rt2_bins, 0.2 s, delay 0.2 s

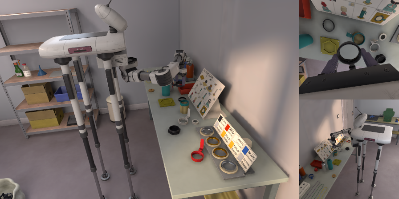R 624 20 1044, 0 0 -100, 41 -91 0, 70. Base. Camera 256 -1408 1669, 7 88 -46, 99 -12 -8

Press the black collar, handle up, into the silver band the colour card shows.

0 138 87 127 127 128 116 115 128 128 128
